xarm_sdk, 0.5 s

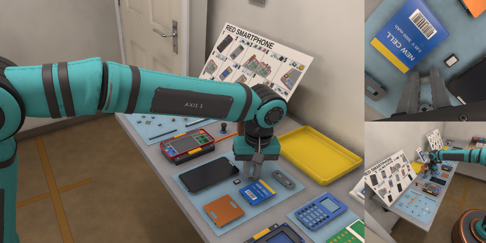R 715 -270 13, 0 0 -100, -77 64 0, 16. Camera 195 -590 594, 53 63 -57, 76 -65 0
arm.set_servo_cartesian([715.3, -270.0, 13.5, 179.7, 0.0, -129.5])
arm.set_gripper_position(121)

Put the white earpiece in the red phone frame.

arm.set_servo_cartesian([717.3, -252.5, 48.6, 180.8, 0.1, -135.6])
arm.set_gripper_position(105)
